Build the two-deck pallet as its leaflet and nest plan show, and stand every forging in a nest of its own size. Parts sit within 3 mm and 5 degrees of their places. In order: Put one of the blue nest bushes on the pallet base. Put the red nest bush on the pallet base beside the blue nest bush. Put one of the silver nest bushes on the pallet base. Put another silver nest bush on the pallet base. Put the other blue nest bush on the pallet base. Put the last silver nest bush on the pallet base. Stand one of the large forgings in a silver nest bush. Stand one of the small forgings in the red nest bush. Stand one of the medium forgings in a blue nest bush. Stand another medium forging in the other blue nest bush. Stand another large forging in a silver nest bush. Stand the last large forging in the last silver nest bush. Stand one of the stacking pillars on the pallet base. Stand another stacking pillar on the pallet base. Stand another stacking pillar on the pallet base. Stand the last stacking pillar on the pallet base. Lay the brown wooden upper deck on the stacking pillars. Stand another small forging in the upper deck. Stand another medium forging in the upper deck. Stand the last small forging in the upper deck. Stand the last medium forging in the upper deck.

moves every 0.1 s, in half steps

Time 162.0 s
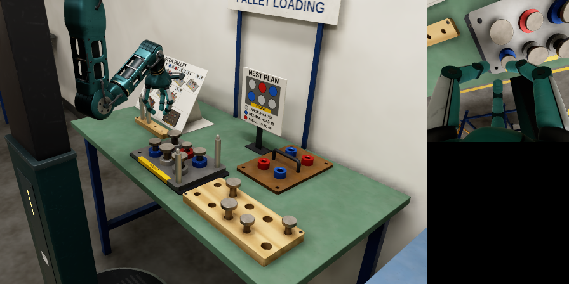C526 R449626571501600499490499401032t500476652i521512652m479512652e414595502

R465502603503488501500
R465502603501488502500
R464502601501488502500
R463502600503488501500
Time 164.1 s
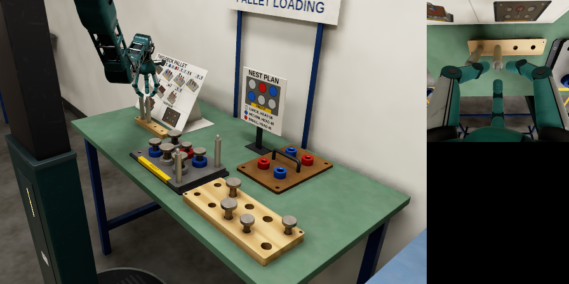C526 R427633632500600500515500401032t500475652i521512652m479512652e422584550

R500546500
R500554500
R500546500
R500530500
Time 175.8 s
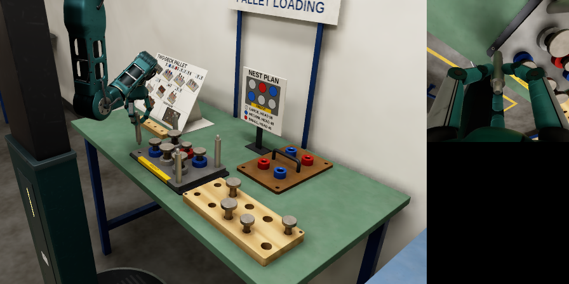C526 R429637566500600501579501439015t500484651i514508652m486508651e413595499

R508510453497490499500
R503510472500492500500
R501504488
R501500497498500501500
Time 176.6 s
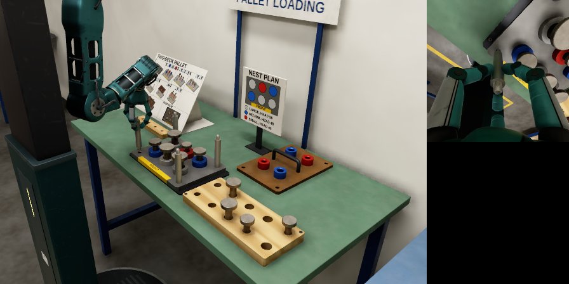C526 R429640561500600500581500442015t500484651i514508652m486508651e410594495

R502512499
R503514501
R500518500
R500520500
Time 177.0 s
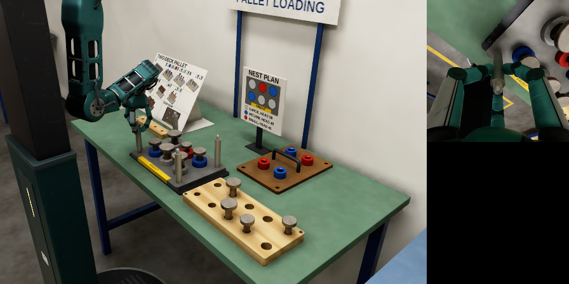C526 R430644561500600500581500442015t500484651i514508652m486508651e410594495

R500516500
R500510500
hold
R500500500
hold
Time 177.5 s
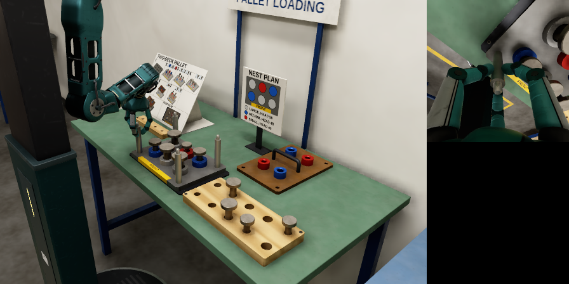C526 R430646561500600500581500442015t500484651i514508652m486508652e410594495

hold
Rt500511495i486492492m514492492
Rt500501500i499500500m501500500
R500498500t500499500i501500500m499500500
R500496500t500499500i501501500m499501500
R500488500t500498499i501501499m499501499
R500474500501500497500t500498499i502501499m498501499
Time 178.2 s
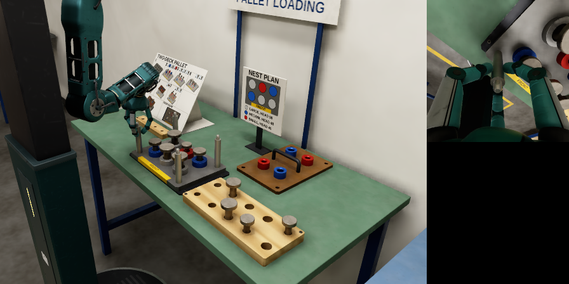C526 R430644561500600500581500442021t500481652i516509652m484509652e410594495

R500454500t500496500i503502500m497502500
R502440504500500500500t500498500i502501500
R509432529t500498501i503502501m497501501
R515434559
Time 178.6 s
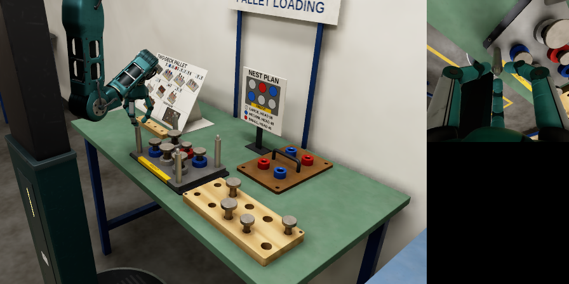C526 R430633563501600501581500442027t500478651i519511652m481511652e412595498

R520448585t500498501
R523464595m499501500
R520482583i501501500
R513494558
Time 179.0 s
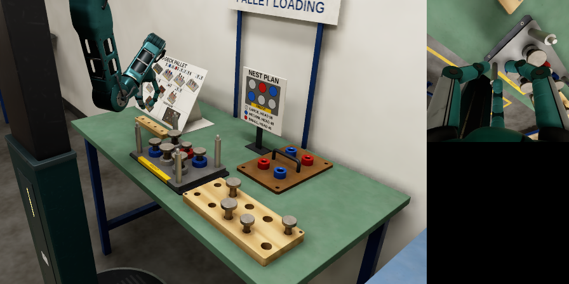C526 R435624581500600500581500442030t500476652i520512652m479512652e422594517

R506500528
hold
hold
B499500499
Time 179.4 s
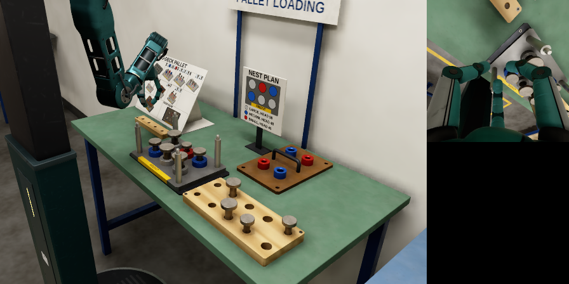C526 R435624585500600500581500442031t500476652i521512652m479512652e424594520

B495500490
B487500473
B478501456
R497496493 B471501443
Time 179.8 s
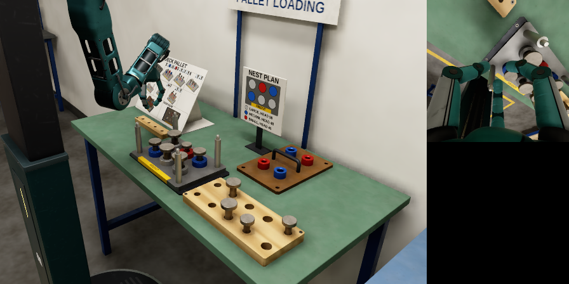C526 R439625580500600500577500436031t500476652i521512652m479512652e422594515

B468502439
B470502440
R501502502 B474501449
B481501464
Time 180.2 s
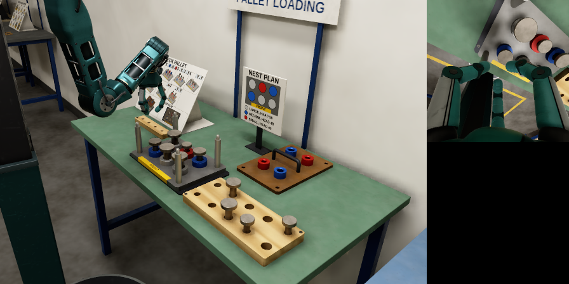C526 R442624563501600501565500424031t500476652i521512652m479512652e415594504

B490500480
B502500489
R502500504 B515500483
R503500503 B527499466
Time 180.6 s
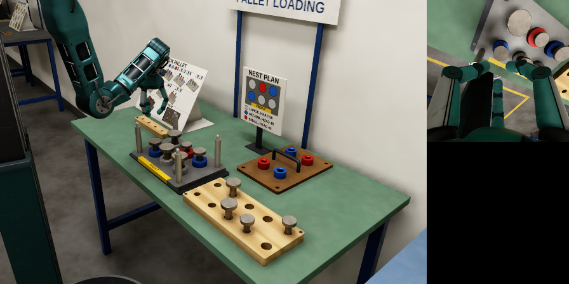C526 R446624560501600500561500421031t500476652i521512652m479512652e416594502

B538498449
R511504500 B547498439
B554497432
B556496428
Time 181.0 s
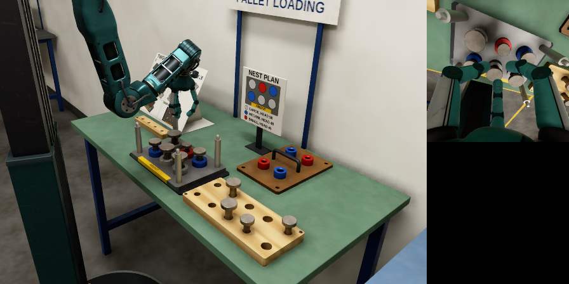C526 R477624557501600500546500411031t500476652i521512652m479512652e437594504

B555496429
B549497437
B542498446
B533498459
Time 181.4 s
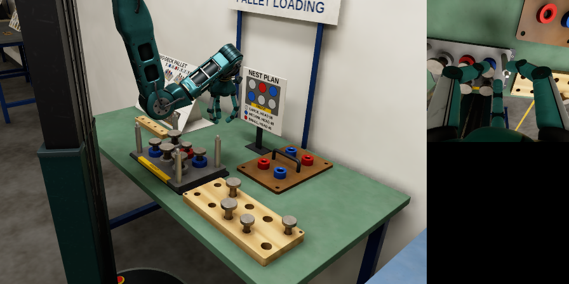C526 R510625546500600500528500404031t500476652i521512652m479512652e460594502

R494498501 B521499474
hold
R493496503
hold
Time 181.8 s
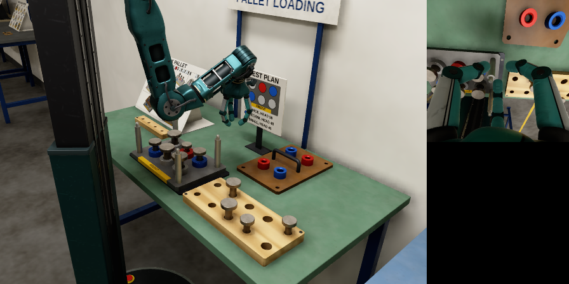C526 R518625542500600500524500403031t500476652i521512652m479512652e466594501

hold
R502502499
hold
hold
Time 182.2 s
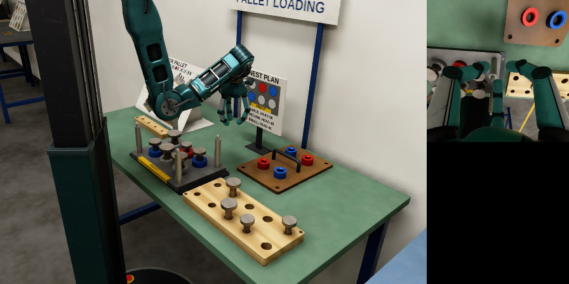C526 R517624543500600500524500403031t500476652i521512652m479512652e466594501

hold
hold
R505500496500506500500
R516504491500512500500
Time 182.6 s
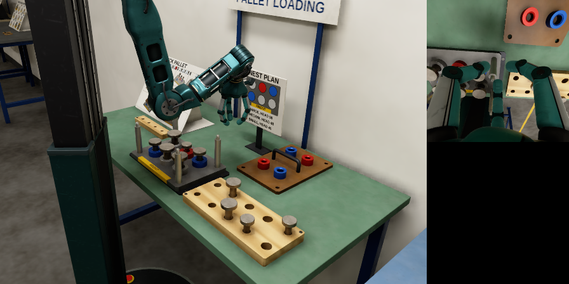C526 R517624542500600500522500403031t500476652i521512652m479512652e466594501

R530520484500518500500
R539536478500526500500
R544546476500532500500
R549548478500536500500
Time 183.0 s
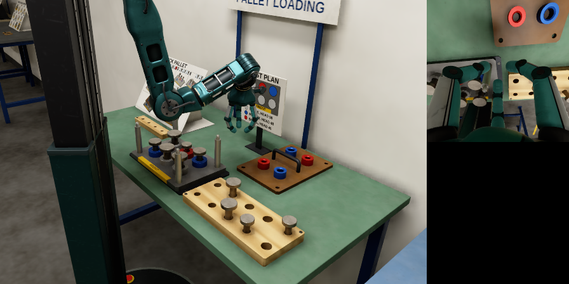C526 R525631538500600500504500400031t500476652i521512652m479512652e466594500

R554538489499538498500
R557528501499538498500
R561522508501536497500
R560520511501536497500
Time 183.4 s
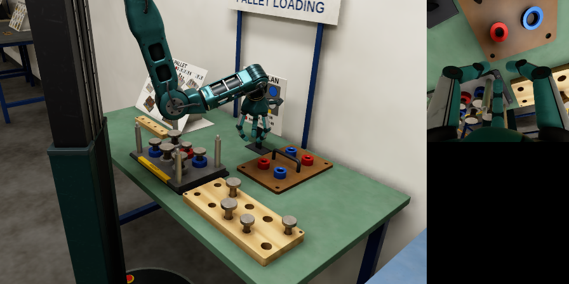C526 R537638538500600500477500403031t500476652i521512652m479512652e471593501

R558518512500538500500
R556518512500538500500
R558518512501536497500
R558520512501536497500
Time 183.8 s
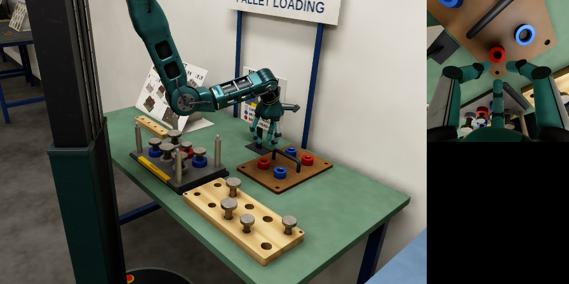C526 R549642540499600500451500413031t500476652i521512652m479512652e479590504

R558520512499538498500
R555520511499536498500
R551518510499532498500
R543518507499528498500
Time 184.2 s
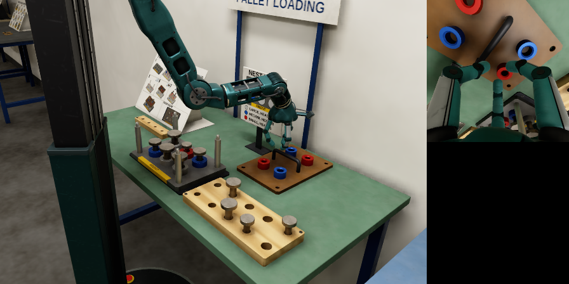C526 R561647542499600500430499429031t500476652i521512652m479512652e487587508

R531518506501520497500
R519516504501514497500
R510510502
hold
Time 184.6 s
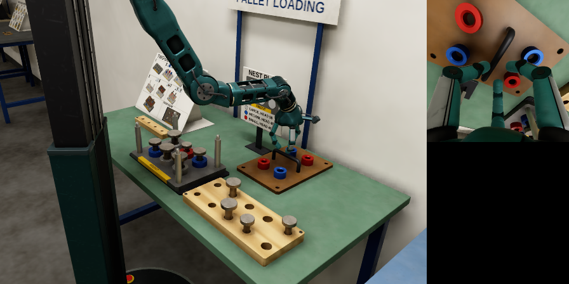C526 R566650544500600500422500437031t500476652i521512652m479512652e491585509

hold
hold
R502510499
R504522498501500502500
R504534500
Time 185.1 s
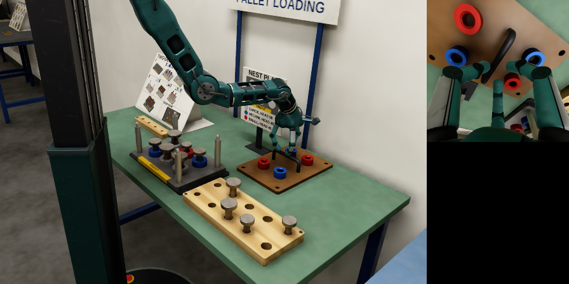C526 R567652543500600500422500437031t500476652i521512652m479512652e492584510

R502542499
R500540500
R500532500
R500522500
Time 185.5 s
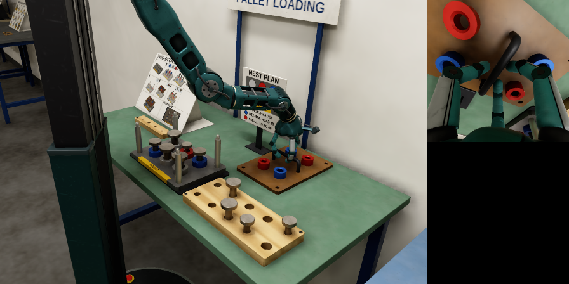C526 R567660543499600500422500437031t500476652i521512652m479512652e494582511

R498514501
R500506500
R500502500
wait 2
Rt500505500i496498500m504498500
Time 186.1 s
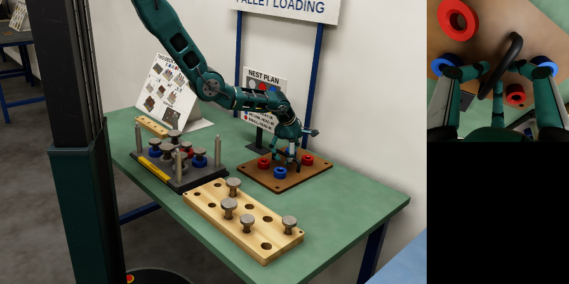C526 R567662544500600500422500437031t500476652i521512652m479512652e495582511

hold
Rt500505500i496497500m504498500
Rt500505500i496497500m504498500
Rt500505500i496497500m504498500
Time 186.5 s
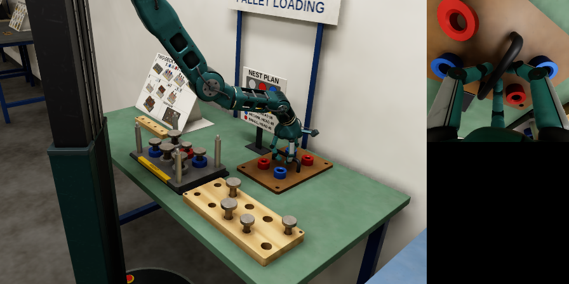C526 R567662544500600500422500437020t500483652i516509653m483510652e495582511

Rt500505500i495497500m504498500
Rt500505500i495497500m504498500
Rt500505500i495497500m504498500
Rt500501500i495497500m504498500
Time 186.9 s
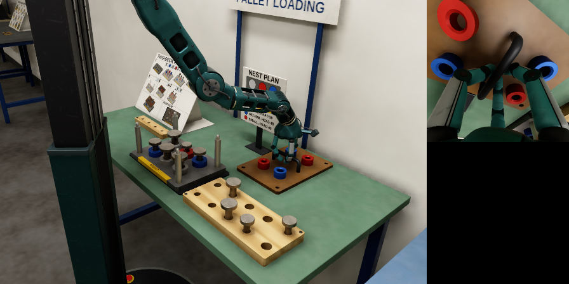C526 R567662544500600500422500437008t500488653i511506653m488507652e495582511

Rt500499500i495497500m504497500
Ri495497500m504497500
Rm505497500
Ri497498499m505497499
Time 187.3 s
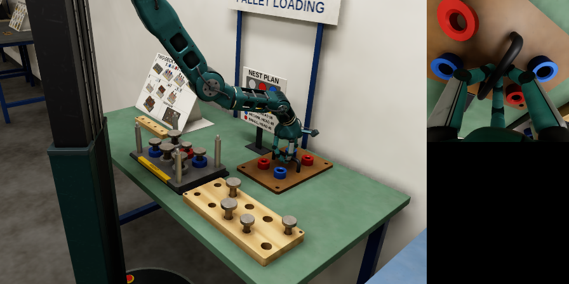C526 R567662544500600500422500437003t500487653i506504654m492505653e495582511

Rt500508497i491495495m508495495
R500494500t500516492i481489486m517490487
R501484497t500523486i472484477m526485478
R502468490t500523486i471483475m527484477
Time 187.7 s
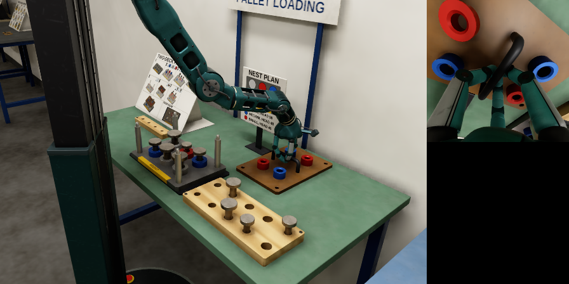C526 R566662543499600500422499437000t500491652i505503653m494503652e494583510

R508446483499498498500
R510428467
R512424449
R516428432500498500500
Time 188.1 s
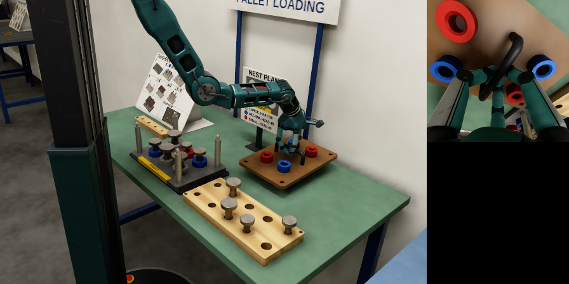C526 R569650537500600500423500436000t500492652i505503653m494503652e492585507

R518436418500494500500
R522438411
R520442408500494500500
R515442406500492500500
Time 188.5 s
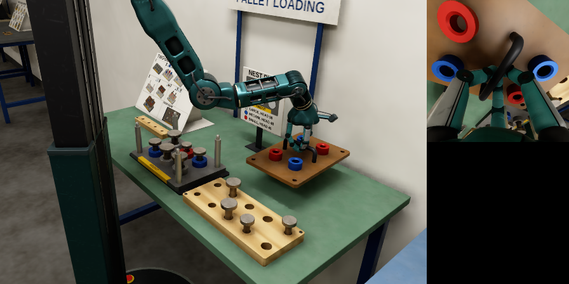C526 R573638518500600500425500434000t500492652i505503653m494503652e494584500

R509442406500490500500
R494438413500486500500
R476432421500480500500
R450432441500472500500
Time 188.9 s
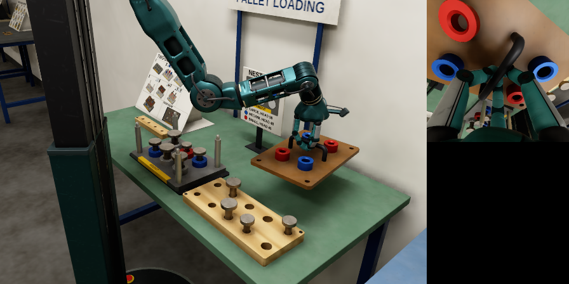C526 R572626499500600500433500426000t500492652i505503653m494503652e496583492

R425438470500466500500
R408450499499466503500
R399466525499466503500
R399480545501468502500
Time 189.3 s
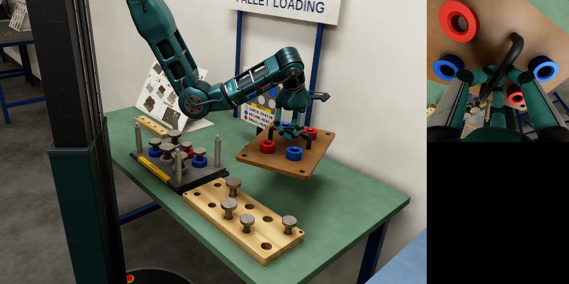C526 R555616497501600500453500412000t500492652i505503653m494503652e487588490

R403494556501470502500
R407500561499472503500
R408504565499474503500
R409504567502472504500
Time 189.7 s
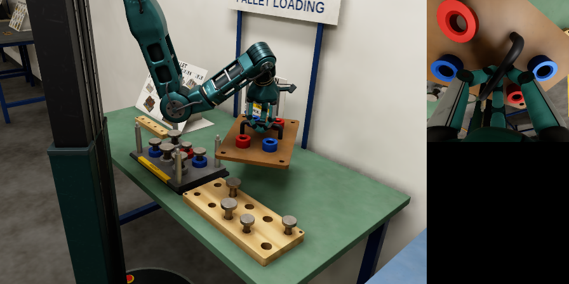C526 R535616509501600499472499404000t500492652i505503653m494503652e473593494

R409506567502470504500
R412504568501470502500
R411504566501468502500
R412504563503466501500
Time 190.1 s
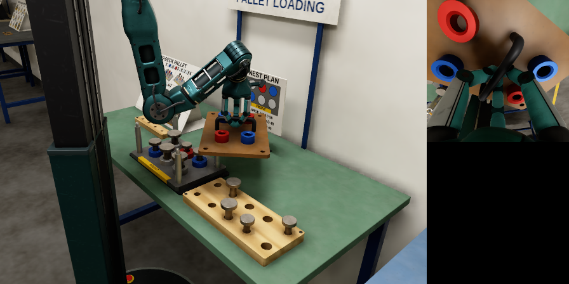C526 R516618523501600499495499400000t500492652i505503653m494503652e460595496

R412502559503464501500
R414498553501464502500
R416496548501464502500
R417498544503464501500
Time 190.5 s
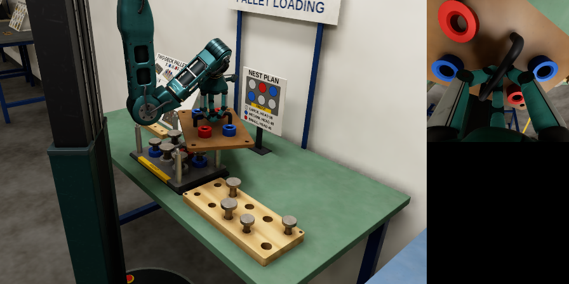C526 R498618534501600499522499402000t500492652i505503653m494503652e450595494

R418498541503464501500
R419498538501462502500
R418500537501462502500
R422502532502466504500
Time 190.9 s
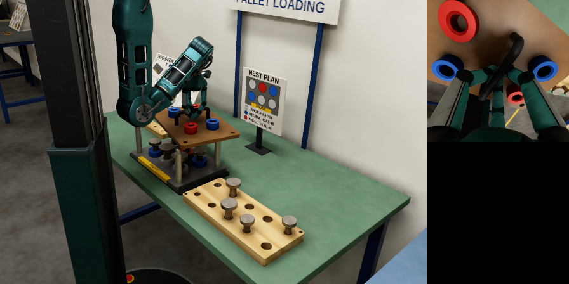C526 R481619542501600499548499412000t500492652i505503653m494503652e446595489

R433502526502472504500
R448506521501478502500
R463510514501484502500
R477508508501490502500
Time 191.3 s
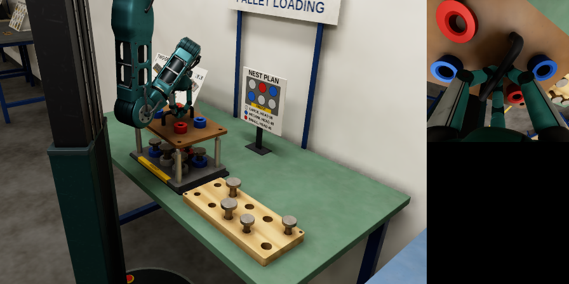C526 R469621547501600499562499422000t500492652i505503653m494503652e446594486

hold
hold
hold
R498500501502502499500
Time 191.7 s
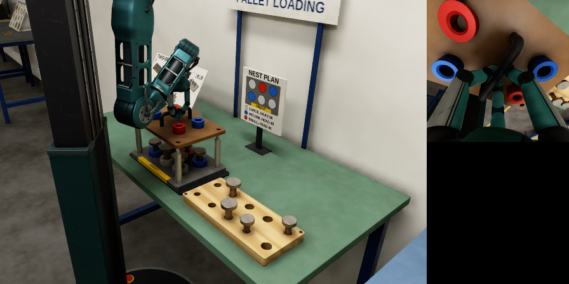C526 R468622547500600499563499423000t500492652i505503653m494503652e446594485

R496504502503502497500
R496506502
R497506499
R497506499
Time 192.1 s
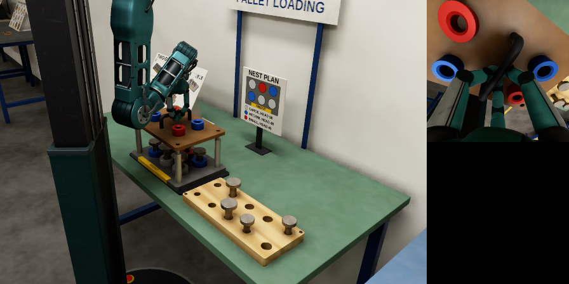C526 R467624548502600500563499422000t500492652i505503653m494503652e445594483

R500504500
R500504500
R500506500
R499508498
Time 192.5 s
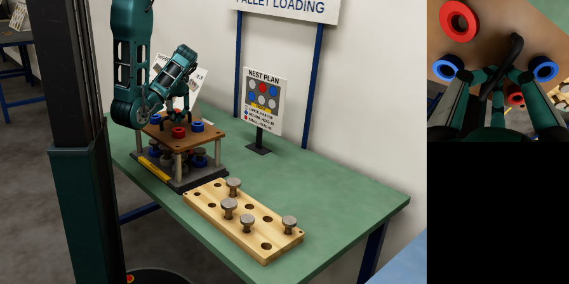C526 R468627548502600500563499422000t500492652i505503653m494503652e444594482

R499508498
R500508500
R500508500
hold
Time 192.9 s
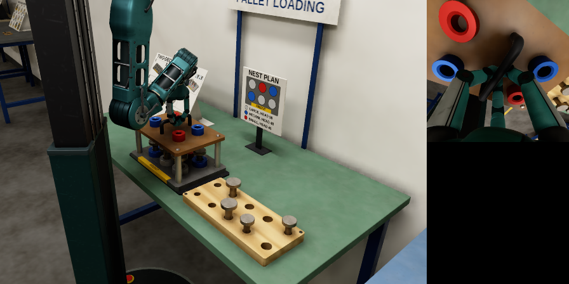C526 R468630548502600501563499422000t500492651i505503653m494503652e443594482

R499498498
hold
hold
R499504498t500511494i484491489m515492490
Rt500501500i499500500m501500500
